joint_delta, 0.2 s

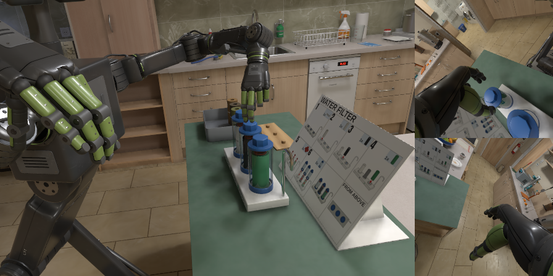R joints 37 110 8 116 112 -88 27, 311 -384 460, 0 0 -100, 100 0 0, 96, tips 15 -12 123, 21 106 124, 4 106 125, -13 107 122, -28 104 102. L joints 100 48 -90 85 127 -78 -60, 486 178 283, 2 0 -100, 10 99 0, 71, tips 15 -4 125, 23 -90 126, 6 -90 126, -10 -40 65, -21 -38 57. Torso joints 436. Base. Camera 542 -652 595, -21 88 -42, 98 19 -9

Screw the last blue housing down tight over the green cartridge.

R497502503497501501498500 L560627499659455555717499t500500500i500500500m500501500r500500501l500500500 B500500500
